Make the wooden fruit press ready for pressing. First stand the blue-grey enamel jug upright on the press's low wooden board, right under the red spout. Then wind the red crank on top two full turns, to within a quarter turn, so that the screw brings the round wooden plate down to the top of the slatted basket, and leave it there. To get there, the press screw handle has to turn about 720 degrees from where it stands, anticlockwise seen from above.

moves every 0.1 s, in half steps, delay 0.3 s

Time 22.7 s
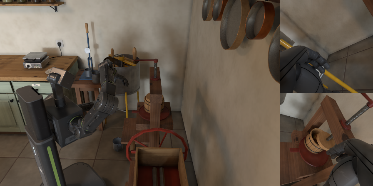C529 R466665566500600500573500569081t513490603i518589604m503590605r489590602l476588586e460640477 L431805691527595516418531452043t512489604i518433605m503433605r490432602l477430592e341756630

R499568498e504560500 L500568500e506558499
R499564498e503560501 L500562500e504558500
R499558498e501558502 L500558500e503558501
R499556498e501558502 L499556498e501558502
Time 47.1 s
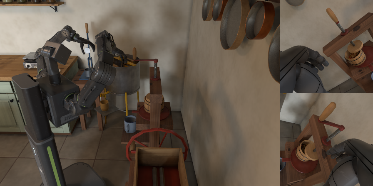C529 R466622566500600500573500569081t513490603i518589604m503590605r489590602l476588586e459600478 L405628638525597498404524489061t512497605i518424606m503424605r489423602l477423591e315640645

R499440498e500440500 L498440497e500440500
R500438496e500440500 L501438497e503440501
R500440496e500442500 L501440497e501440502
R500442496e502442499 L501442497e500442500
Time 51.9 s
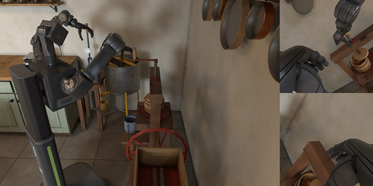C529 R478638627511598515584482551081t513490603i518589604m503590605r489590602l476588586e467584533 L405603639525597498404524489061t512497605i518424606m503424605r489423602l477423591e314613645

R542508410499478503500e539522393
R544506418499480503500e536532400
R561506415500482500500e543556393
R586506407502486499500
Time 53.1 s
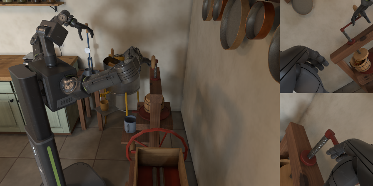C529 R510642586511597522569476569081t513490603i518589604m503590605r491589602l477589585e486602484 L405603638525597498404524489061t512497605i518424606m503424605r489423602l477423591e314613645

R581510589509508492500e509498604
R554508598508504490500m499503499r500501500l500501499
R524506600508500490500m499504499r501500500
R499504596507498491500m500504499r501499500
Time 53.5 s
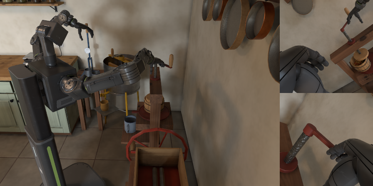C529 R529643591516595525570471565081t513490603i518589604m504587606r490590602l476587586e488605491 L405603638525597499404524489061t512497605i518424606m503424605r489423602l477423591e314613645

R476502589508494493500i502505498
R458502581506492494500i503506498m501500500
R443500573504490495500i503507498
R435498567i504506498e489494551
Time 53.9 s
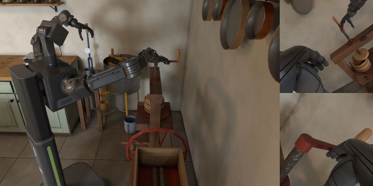C529 R537645605520594528570466563081t513489603i515585605m503590605r490590602l477586587e489605506 L406603638525597499404524489061t512497605i518424606m503424605r489423602l477423591e314613645

R429498561501490497500e486492548
R423498558501488497500i505500500e486490543
R418498549499486498500i505500500m500499500
R412500536498484501500i506499501
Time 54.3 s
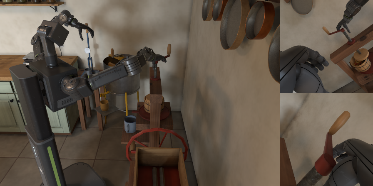C529 R532646616521593531568463564081t513489603i514592603m503591605r490590602l477585587e488606514 L406603638524597499404524489061t512497605i518424606m503424605r489423602l477423591e314613645

R411500507497480502500i506499501
R411500476495474503500i505498501
R415498443493470504500i504495502e508486435
R421498422491468505500i503493503e508486416
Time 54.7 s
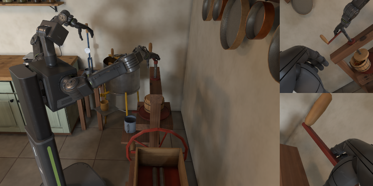C529 R521645624520592532564463567081t513490603i517592603m504590605r490590602l477586587e486604520 L405603638525597498404524489061t512497605i518424606m503424605r489423602l477423591e314613645

R435498406491468505500i501492503e507490405 L498498497500500500500
R447494403490472506500i500492503e504492405 L498498497
R463464426489484509500e494480436
R475426459487500510500i499496501r500495502e482462478
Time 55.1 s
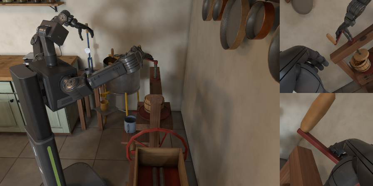C529 R508645619515594532555465576081t513490603i521593603m504590605r490590602l476588586e487602512 L405603638525597498404524489061t512497605i518424606m503424605r489423602l477423591e314613645

R475388494486516511500i497501499r499493503e468440521
R468370517485528509500i497503499r499493503e457426549
R455386534486532508500i498504499r500499500e449426567
R443414541490534506500
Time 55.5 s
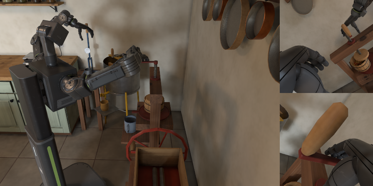C529 R502642608508596528548471583081t513490603i521585605m504590605r491594600l477587586e487599500 L405603638525597498404524489061t512497605i518424606m503424605r489423602l477423591e314613645

R436438545493534504500r500502499 L499500498
R437452542495532503500
R450466530497524502500
hold
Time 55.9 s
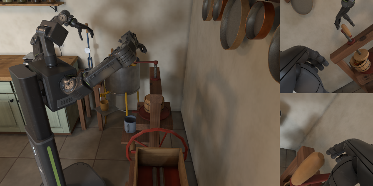C529 R496624611507598520561480577081t513489603i518589604m503590605r490589602l477587586e480589508 L405603638525597498404524489061t512497605i518424606m503424605r489423602l477423591e314613645

hold
hold
R501498497
hold
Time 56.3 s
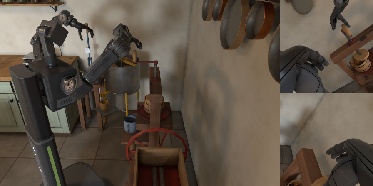C529 R488618617508598517572483568081t513489603i518589604m503590605r490590602l477587586e473583517 L405603638525597498404524489061t512497605i518424606m503424605r489423602l477423591e314613645

R497500499502502499500
R482510513502508499500
R464520529500514500500e475490545
R449530544501518502500e463488564
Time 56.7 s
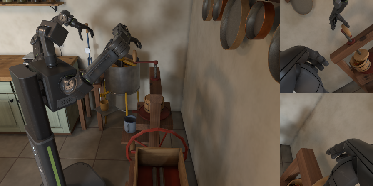C529 R488618617508598517572483567081t513489603i518589604m503590605r490590602l477587586e473582518 L405603638525597498404524489061t512497605i518424606m503424605r489423602l477423591e314613645

R441540549500522500500
R448568542500524500500
R462598523500524500500
R485610486500514500500
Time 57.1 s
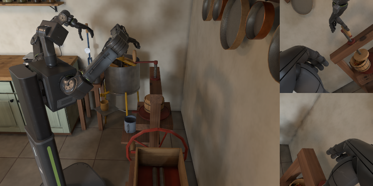C529 R484620621509598516576482563081t513489603i518589604m503590605r490590602l477587586e470581523 L405603638525597498404524489061t512497605i518424606m503424605r489423602l477423591e314613645

R505602446502504499500e526514477
R524574404502490499500e546506424 L501498495
R533548380501480502500e554506387
R539526381501478502500e553512378
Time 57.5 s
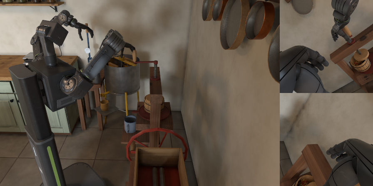C529 R478633626511598515583483554081t513489603i518589604m503590605r490590602l477587586e467582532 L405603638525597498404524489061t512497605i518424606m503424605r489423602l477423591e314613645

R542514394499478503500
R543508412499478503500l499502499e550540393
R545506420498480501500e548550397
R565506417500482500500e549568391
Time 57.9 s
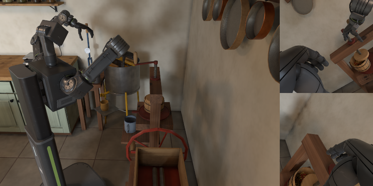C529 R482642612511598516579481559081t513489603i518589604m503590605r490590602l477587586e474583518 L405603638525597498404524489061t512497605i518424606m503424605r489423602l477423591e314613645

R587506411502488499500l500501499e545578385
R611506408505492497500e535578386
R627506415508496493500e529582397
R636508435509498492500e524578423
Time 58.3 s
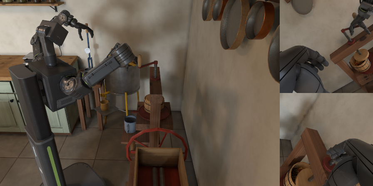C529 R488644599509598517572482567081t513489603i518589604m503590605r490590602l476588585e481589502 L405603638525597498404524489061t512497605i518424606m503424605r489423602l477423591e314613645

R639510459510502489500
R638510493510506489500l497503498
R630512523508508490500
R618510553509510492500l496504498
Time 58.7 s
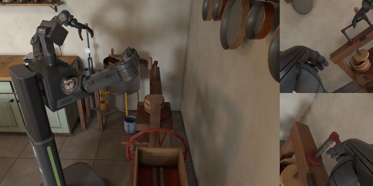C529 R505645587510597521569478569081t513489603i518589604m503590605r490590602l479586586e486601486 L405603638525597498404524489061t512497605i518424606m503424605r489423602l477423591e314613645

R602508574509510492500e513502592
R577508589509508492500l499502499e509500604
R551508598508504490500m499503500l501499500e503500607
R520506600508500490500m499504500l501498501
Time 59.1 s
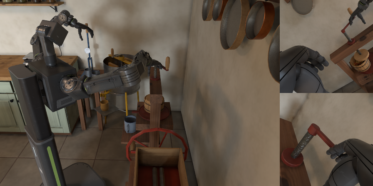C529 R526646588516596525569472566081t513489603i518589604m504588605r490589602l477587586e488607488 L405603638525597498404524489061t512497605i518424606m503424605r489423602l477423591e314613645

R495504596507496491500i500503499m500504500
R473502588506494494500i502506498m500501500l501499501
R457500579506492494500i503507498
R444500570504492495500i503507498l501500500
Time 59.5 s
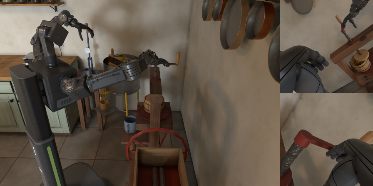C529 R536648602520594528570467563081t513489603i516585606m503589605r490590602l476588585e490607503 L406603638525597498404524489061t512497605i518424606m503424605r489423602l477423591e314613645

R436498564502492496500i504505498l499500500e489496548
R429498561502490499500l499501500e488494547
R424498557501488497500i505501500m501499500e487492545
R416498547499486498500
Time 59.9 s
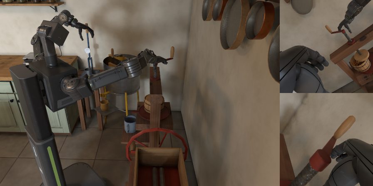C529 R533649614522593530568463563081t513489603i514589604m503591605r490590602l477587586e489608513 L406603638524597498404524489061t512497605i518424606m503424605r489423602l477423591e314613645

R413500533498484501500i506499501
R409500503497478502500i506496502
R411500472493474504500i506494503
R416500441491470505500i504493503e508484432
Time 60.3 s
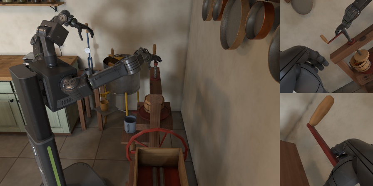C529 R523648623521592532565462566081t513490603i515594602m503590605r490590602l476588586e487607519 L405603638525597498404524489061t512497605i518424606m503424605r489423602l477423591e314613645

R423498422491468505500i503492503e507484419
R438500418493472504500i501491504e506488417
R455500424493476504500i500491503l501499501
R472502445i499492503
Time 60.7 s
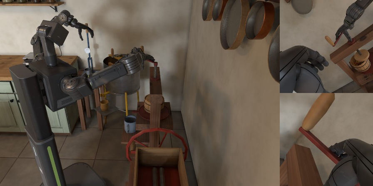C529 R511648622516593532558465573081t513490603i520595602m504590605r490590602l476588585e488605515 L405603638525597498404524489061t512497605i518424606m503424605r489423602l477423591e314613645

R484502465r500496501
Ri499498501r500495502l500498501
Ri498500500
Ri498502500r500493503
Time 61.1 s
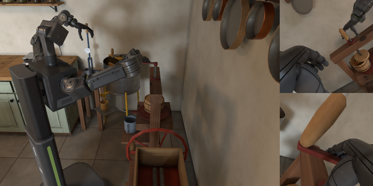C529 R503648612511594531548468581081t513490603i521586605m504590605r489593601l477589585e488603503 L405603638525597498404524489061t512497605i518424606m503424605r489423602l477423591e314613645

R495502491i498503499r500492503
R495500491i498503499r500492503
R492492495499500503500i499503499r500491502
R490476499i500503499
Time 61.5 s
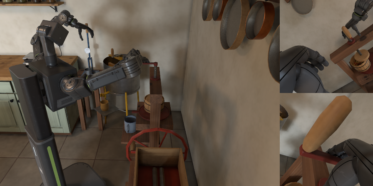C529 R503648610510595531547468582081t513489603i519585606m504590605r489594601l477588586e488603502 L405603638525597498404524489061t512497605i518424606m503424605r489423602l477423591e314613645

R490444499r500491502
R488410495499502503500r500493502
R488382491l499503498e478454494
R485366486r500502500e474450492
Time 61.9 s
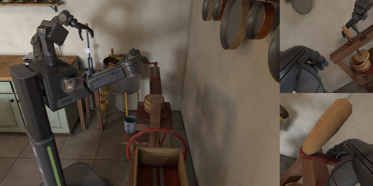C529 R502647610509595530547469583081t513489603i517588605m504590605r490591602l477586587e488603502 L405603638525597498404524489061t512497605i518424606m503424605r489423602l477423591e314613645

R485360483r500505499e474452492
R483360480r500505499e476456491
R475378466r500503499e477462481
R463400450r500502499e479468464
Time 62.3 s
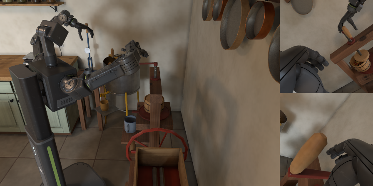C529 R501632610508595530548470582081t513489603i518589604m504590605r490584604l477585587e485597501 L405603638525597498404524489061t512497605i518424606m503424605r489423602l477423591e314613645

R446434425
R431462404
R421482391
R416494382e486514399
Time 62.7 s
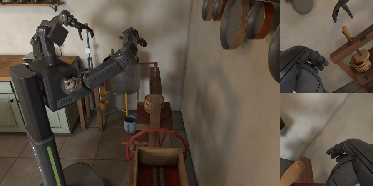C529 R498613606508595530548470582081t513489603i518589604m504590605r490589602l477585587e482591498 L405603638525597498404524489061t512497605i518424606m503424605r489423602l477423591e314613645

R415498381e485520400
R416502382e482526404
R424502396e484528419
R437502414
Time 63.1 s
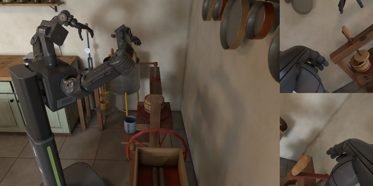C529 R487608591509595531548469582081t513489603i518589604m504590605r490590602l477586587e480591485 L405603638525597498404524489061t512497605i518424606m503424605r489423602l477423591e314613645

R459502443
hold
hold
hold
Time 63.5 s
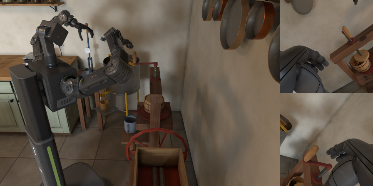C529 R475608575509595531548469582081t513489603i518589604m504590605r490590602l477586587e477595471 L405603638525597498404524489061t512497605i518424606m503424605r489423602l477423591e314613645

hold
R498500497
hold
R498500497
